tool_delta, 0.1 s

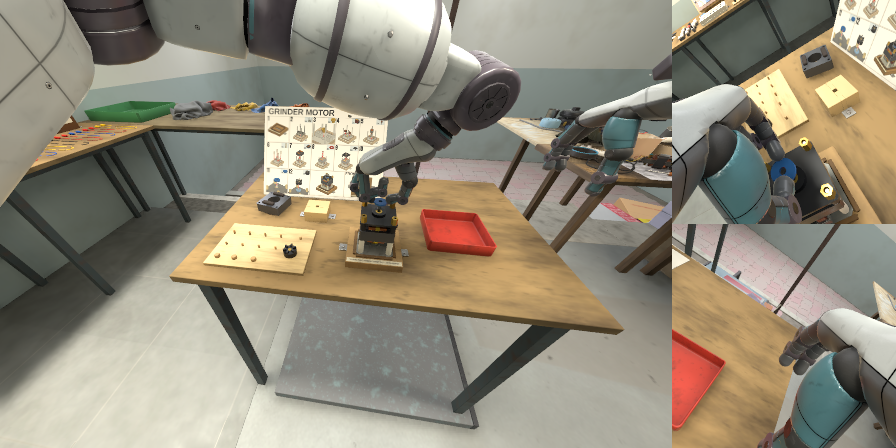R 488 200 427, 0 100 -1, 13 1 99, 90, tips 22 3 153, 34 113 155, 9 113 154. L 96 271 420, 5 100 7, 99 -4 -15, 10, tips 24 -35 133, 26 -77 135, 9 -55 81. Base. Head 4 38. Camera 419, 0 61 79, 100 0 0

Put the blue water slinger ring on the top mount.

R500500500500500500501t500500500i500500500m500500500 L500500501500500500490t500497499i500503499m500500501 B500500500
